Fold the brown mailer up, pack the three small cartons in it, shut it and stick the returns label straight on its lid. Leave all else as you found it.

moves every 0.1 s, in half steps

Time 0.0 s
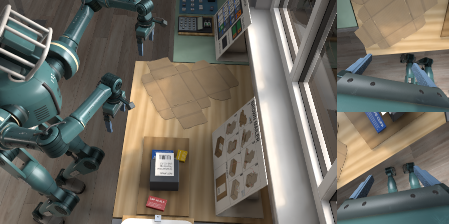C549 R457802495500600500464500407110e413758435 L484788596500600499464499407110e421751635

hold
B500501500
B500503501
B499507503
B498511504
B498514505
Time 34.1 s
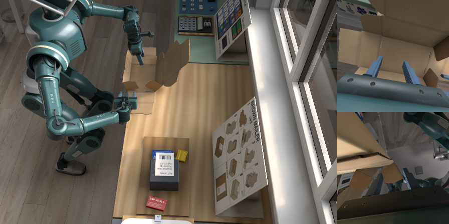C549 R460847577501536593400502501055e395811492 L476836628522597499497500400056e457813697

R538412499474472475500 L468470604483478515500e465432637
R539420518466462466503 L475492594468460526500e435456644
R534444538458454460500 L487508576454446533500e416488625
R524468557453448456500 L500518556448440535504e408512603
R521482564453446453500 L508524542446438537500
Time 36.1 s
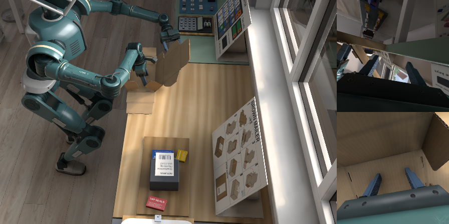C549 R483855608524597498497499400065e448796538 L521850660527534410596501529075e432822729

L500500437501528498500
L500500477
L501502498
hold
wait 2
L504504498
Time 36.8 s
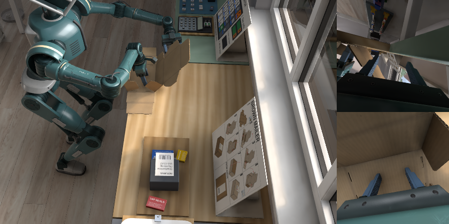C549 R483855608524597499497499400065e448796538 L521849654520534408598500521075e438822723

L506506499
hold
hold
hold
L455502473499526502500
L412504447500548503500e506498495
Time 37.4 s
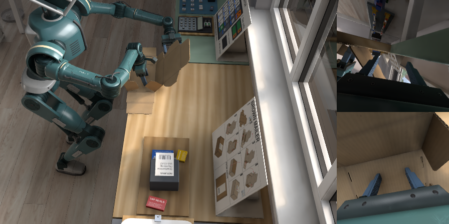C549 R483855608524597498497499400065e448796538 L517850652513534407599500514075e438823722

L407502446502536501500e489500511
L425498457e471504528
L439500458e472504526
L454502455
L476500456
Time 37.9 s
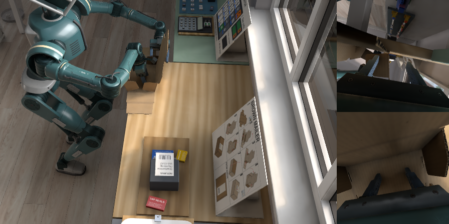C549 R483855608524597499497499400065e448796538 L499849641498535406600500498075e433823727

L492502461499500502460
L504504475500500500460
L507508490500500500460
L500506500500500500460
L487504500500500500490
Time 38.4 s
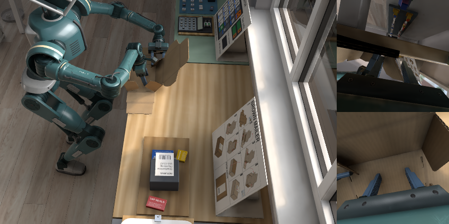C549 R483855608524597499497499400065e448796538 L496850634498535406600500498043e434824725

L490502500500500500490
L497504500499500502460
L500504500499500502490
L503504500500500500469
hold
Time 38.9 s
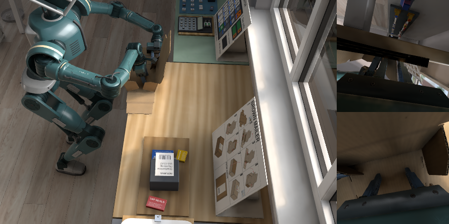C549 R483855608524597499497499400065e448796538 L494850634498534406600500497029e433824726

L503502500
hold
hold
hold
hold
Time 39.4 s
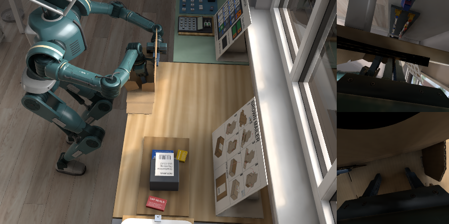C549 R483855608524597499497499400065e448796538 L494850634496535406600500496005e433824726

hold
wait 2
L510502500498496499510
L526502500
L540502501500498500521
L525502507
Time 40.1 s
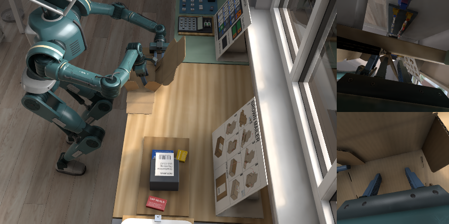C549 R483855608524597499497499400065e448796538 L499850634497534406600500497030e435825723

L501504516500498500540
L475504536500498500540
L464504553500498500536
L492502570500500500500
L525502580
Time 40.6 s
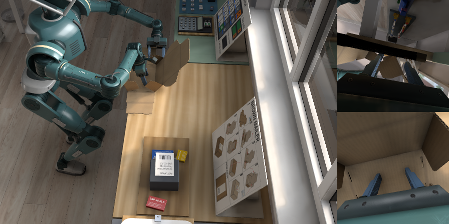C549 R483855608524597499497499400065e448796538 L495850647498534406600499498070e429823731

L518504585
L488504581500500500496e470478535
L447502553e449472549
L417502519499500502497
L405502502
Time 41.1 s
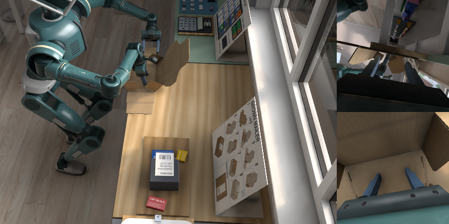C549 R483855608524597499497499400065e448796538 L484850661498534406600500498068e419817741

L403502501500502500496
L403500501
L405502502499500502496
L405502502
L408502502500502503496
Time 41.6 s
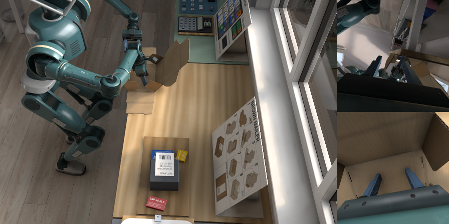C549 R483855608524597499497499400065e448796538 L457850662499534406600500498056e402802751

L433500502
L460500502
L473502502
L474502500
L474502500
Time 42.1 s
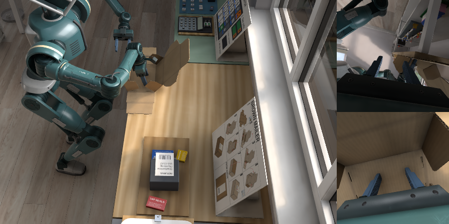C549 R483855608524597499497499400065e448796538 L446850662498534406600500498056e399790754

L473502502500500500500
L477502490
L493502457
L504502435e515550497
L506500456
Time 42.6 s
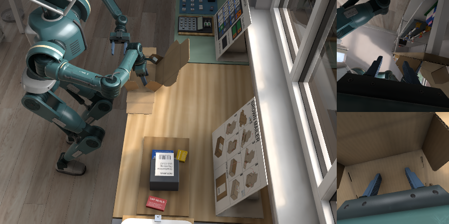C549 R483855608524597499497499400065e448795538 L442850654498534406600500498056e399792753

hold
L502502497500500500500
hold
hold
L538500484
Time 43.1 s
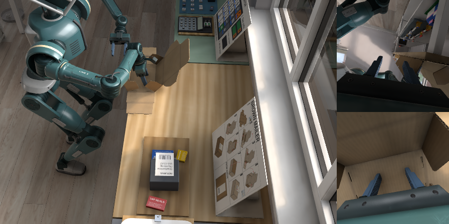C549 R483855608524597499497499400065e448795538 L443850653498534406600500498056e400793753

L573500468
L579500460
L567500458
L551502456e547540475
L540502455
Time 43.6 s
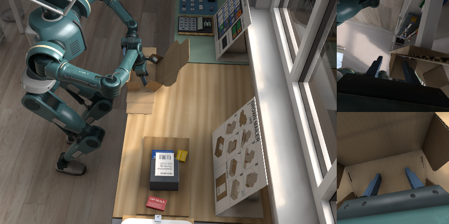C549 R483855608524597498497499400065e448795538 L460849642498534406600500497056e412808747

L521502456
L508502460500500500466
L498502476
L496502492500500500460
L498502499500500500463
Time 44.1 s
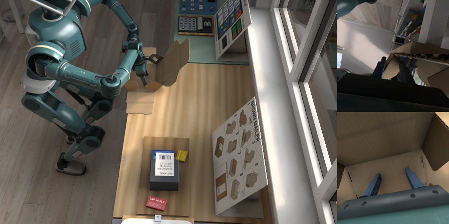C549 R483855608524597499497499400065e448796538 L460849635498534406600499497033e417812744

hold
hold
hold
hold
L504502501500500503497
